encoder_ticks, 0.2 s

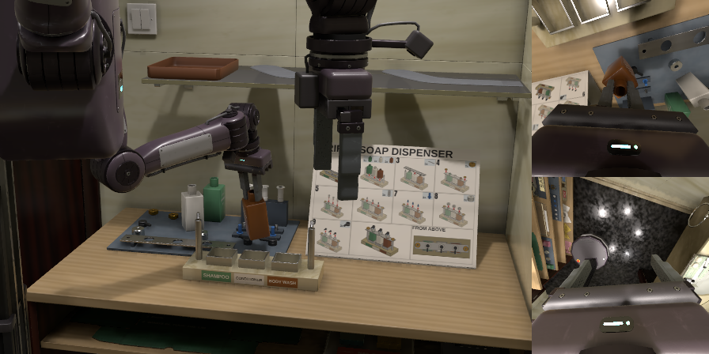R joints 0 135 -5 104 -71 42 109, 390 -470 493, 0 0 -100, 0 -100 0, 110. L joints 4 8 27 96 37 -91 -13, 424 501 164, 14 16 -98, -78 63 -1, 23. Torso joints 883. Base. Camera 195 -1261 721, 14 95 -28, 99 -15 1
2045,3582,1987,3232,1237,2525,3289,110,2094,2135,2359,3135,2467,1010,1897,23,883,0,0,2048

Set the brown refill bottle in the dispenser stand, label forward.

2046,3582,1986,3232,1237,2525,3289,110,2089,2143,2307,3142,2530,1007,1991,19,883,0,0,2048
